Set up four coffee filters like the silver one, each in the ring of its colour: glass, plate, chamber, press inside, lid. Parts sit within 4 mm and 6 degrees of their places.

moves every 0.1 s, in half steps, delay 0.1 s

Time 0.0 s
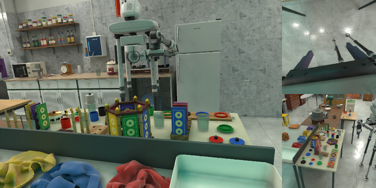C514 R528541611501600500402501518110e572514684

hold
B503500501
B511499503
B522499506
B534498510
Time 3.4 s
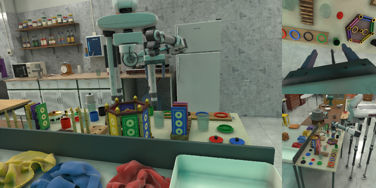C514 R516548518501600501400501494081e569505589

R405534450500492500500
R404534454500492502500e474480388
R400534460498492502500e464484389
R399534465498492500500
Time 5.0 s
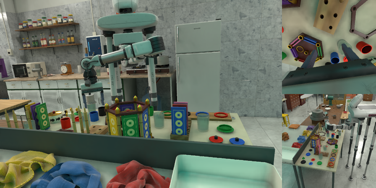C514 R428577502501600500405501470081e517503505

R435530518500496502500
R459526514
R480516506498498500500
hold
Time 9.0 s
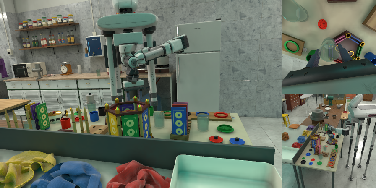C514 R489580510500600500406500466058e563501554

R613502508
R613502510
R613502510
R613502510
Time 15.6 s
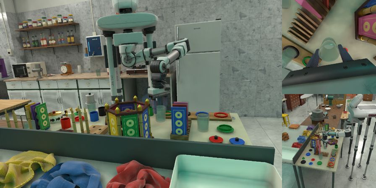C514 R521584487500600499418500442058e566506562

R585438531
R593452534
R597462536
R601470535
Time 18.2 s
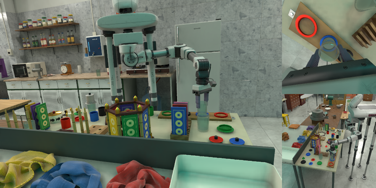C514 R581591509500600500418500442058e570514597

R500500500500500500513
hold
hold
hold
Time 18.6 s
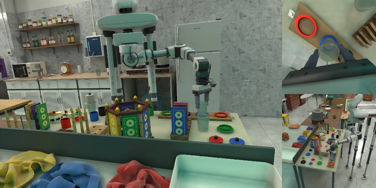C514 R581591509500600500418500442071e570514597

hold
hold
R500482502
R500462500
R500448496502498498500
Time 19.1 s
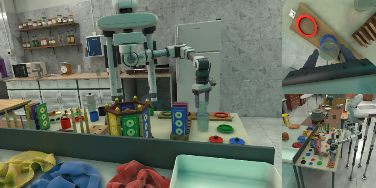C514 R581587509500600500418500442071e569512598

R497444488502498498509
R491456465500494500500
R485474439500490502500
R477492416500486500500
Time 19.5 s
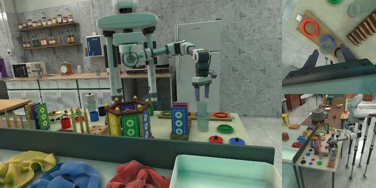C514 R580578504501600500420500440074e569507595

R474504402500482500500
R473512398500482500500
R473516400500482500500
R474516404500484498500
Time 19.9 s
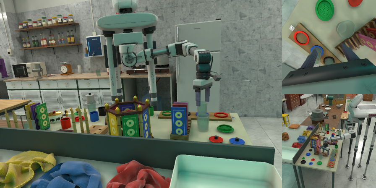C514 R574580481500600501430501429080e569509570

R477516414498486498500
R483520437498490500500
R491522463500494500500
R497514484500496500500
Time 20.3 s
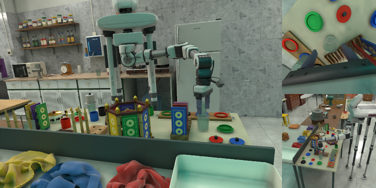C514 R570583468500600500435500424080e566512558

hold
hold
hold
hold
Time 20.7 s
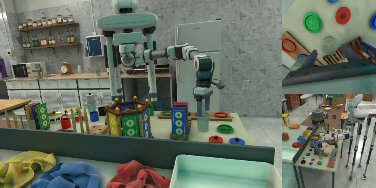C514 R570584466500600500436500423080e565513556

R498506502
R496512502498502498500
R496516502
R498516502
R500524502
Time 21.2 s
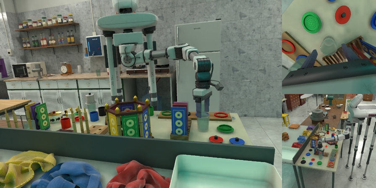C514 R569587467501600499436500424080e566514557

R500532500500500500474
R500534500
R500526500
R500514500
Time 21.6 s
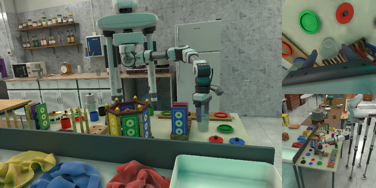C514 R569592467501600499435500424080e566517556

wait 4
R500500500500500500497
hold
hold
R502488502
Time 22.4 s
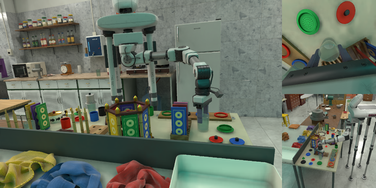C514 R569594467501600499436500424057e566518556

R509476507
R524472522
R539476539
R557478555
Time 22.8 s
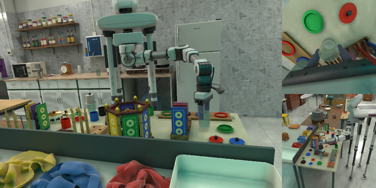C514 R572590470501600499436500424057e566516559

R566478565
R570478568
R570480566
R572482566
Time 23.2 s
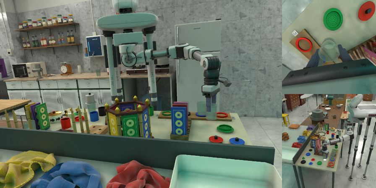C514 R586585483501600499435500424057e569513571

R570482566
R566484563
R557488553
R539500539
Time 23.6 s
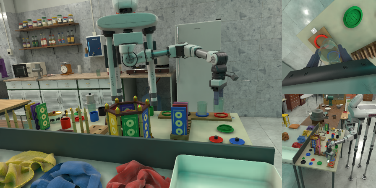C514 R601582497501600499435500424057e570512581

R522508522
R509508509
hold
hold
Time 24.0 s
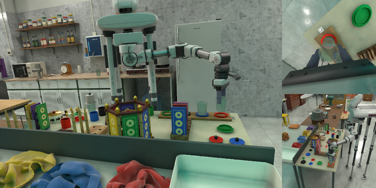C514 R605583501501600499435500424057e570512585

R500500500
R500502500
R500516500
R500530500
R500534500
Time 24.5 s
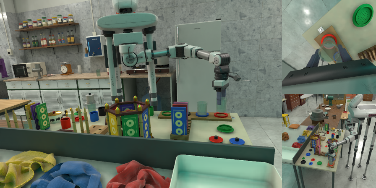C514 R605585501501600499435500424057e570513585

R500530500
R500518500
hold
hold
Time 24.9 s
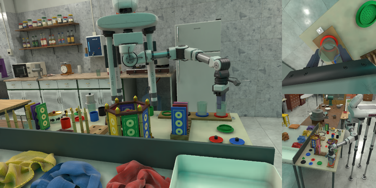C514 R605590501501600499436500424057e571516584

R500500500500500500513
hold
hold
hold
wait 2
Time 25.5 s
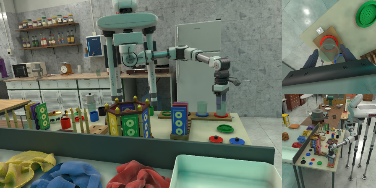C514 R605591501501600499436500424070e571516584

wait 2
R500480500
R498460500
R494448501
R484450499500500500507
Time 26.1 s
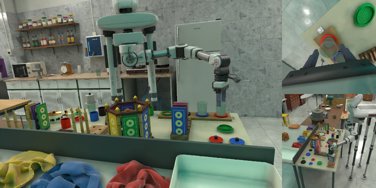C514 R605584501501600499435500424070e570513585

R455462496
R425476492
R403486492
R391492493
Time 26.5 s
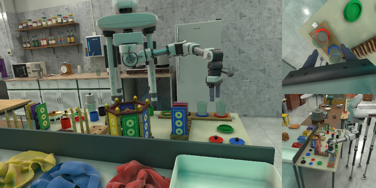C514 R591578500502600499435501424077e570507588

R387498494
R385500494
R385500496
R385502498
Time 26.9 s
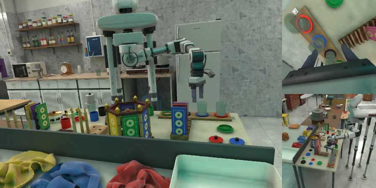C514 R569577499502600499436501424077e569505589

R386504500
R386506502
R388506504
R388504504
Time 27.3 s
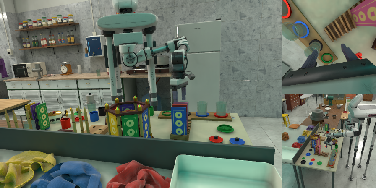C514 R542579500502600499436501424077e569502585

R386504506
R386506508
R386506510
R389506512
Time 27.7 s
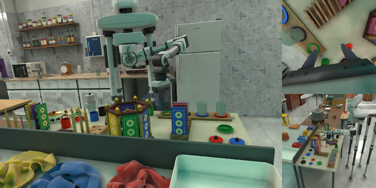C514 R521580501502600499436501424077e568500578

R387506514500500502500
R387506516
R387506516
R389506518
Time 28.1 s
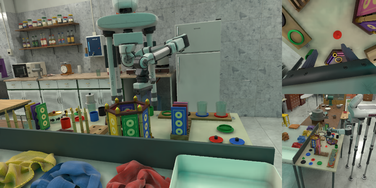C514 R494581505501600499436500423077e563500558

R389506520
R389504522
R388504524
R388506524
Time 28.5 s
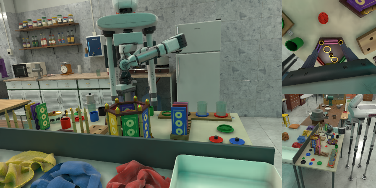C514 R470582509501600499436500424077e553500537

R390506526e423516400
R390506528
R390506529
R390506531
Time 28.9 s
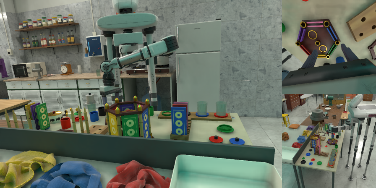C514 R450583514501600499436500424077e540502521

R392508533
R392510533500498502500
R393512535
R393514537
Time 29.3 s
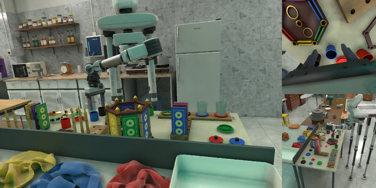C514 R427585522501600499436500423077e515505504

R395518539
R397524539
R405532536
R415540533
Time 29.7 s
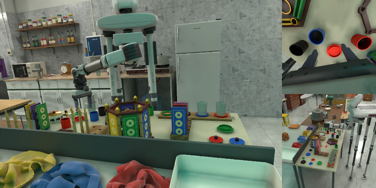C514 R404590530500600499436499423077e488509497

R444544523
R471542513
R492526503
hold
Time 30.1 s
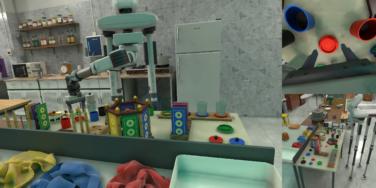C514 R394598534500600499436499423077e472515496

hold
R500500500
hold
R502506500
R504510500502502500500
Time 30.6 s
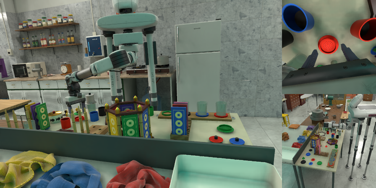C514 R394599534500600499436499423077e472516496

R504514500
R502514500500500500477
R502516500
R502516500
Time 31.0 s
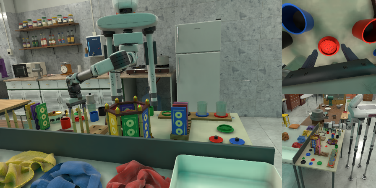C514 R394602534500600500436500423077e473518496

R500512500
hold
hold
R500504500500500500495
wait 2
R500480500
